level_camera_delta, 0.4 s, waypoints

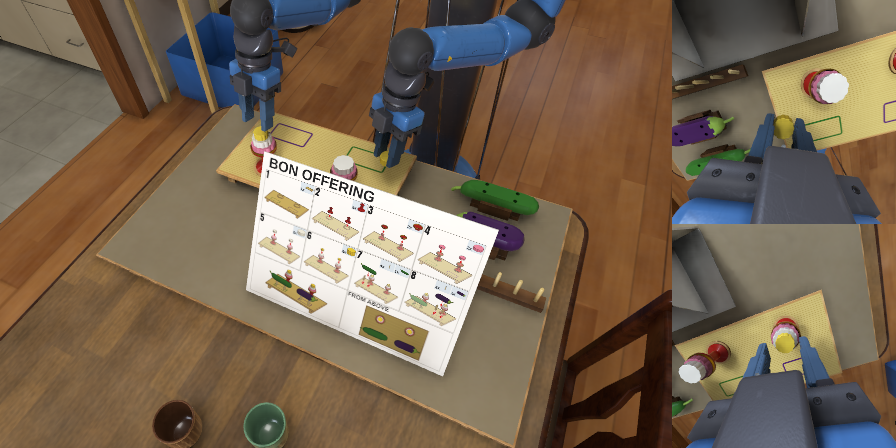R -190 674 789, -10 98 -14, -81 0 58, 43. L 81 693 691, -13 99 -11, -61 0 79, 28. Base. Camera 1595, -3 80 60, 100 3 0

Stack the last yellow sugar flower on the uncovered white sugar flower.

R500500500499500500500 L417490511500476500496 B500500500
